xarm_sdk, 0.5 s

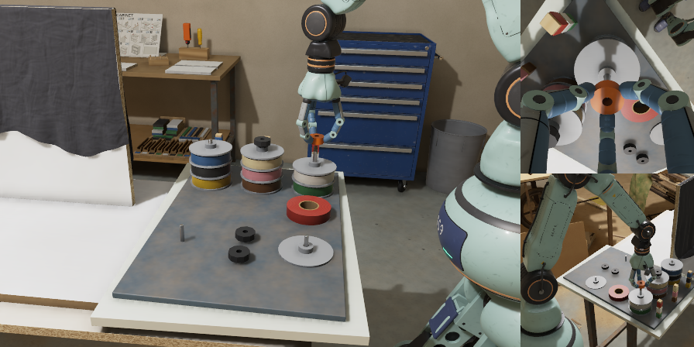R 350 -178 204, 0 0 -100, -27 96 0, 29, tips 0 -22 146, 20 11 146, -19 11 146. Base. Camera 411 840 554, 6 -91 -41, -100 -7 2
arm.set_servo_cartesian([349.9, -177.7, 204.4, 180.0, -0.2, -164.4])
arm.set_gripper_position(172)
arm.move_thumb(0.0, -22.2, 146.0)
arm.move_index(20.0, 10.9, 146.1)
arm.move_middle(-19.2, 11.2, 145.7)
base.move(0.0, 0.0, 0.0)

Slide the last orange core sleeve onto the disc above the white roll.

arm.set_servo_cartesian([349.8, -177.7, 193.5, 180.0, -0.3, -164.4])
arm.set_gripper_position(83)
arm.move_thumb(0.0, -12.6, 141.9)
arm.move_index(8.5, 3.3, 140.8)
arm.move_middle(-7.5, 3.8, 139.9)
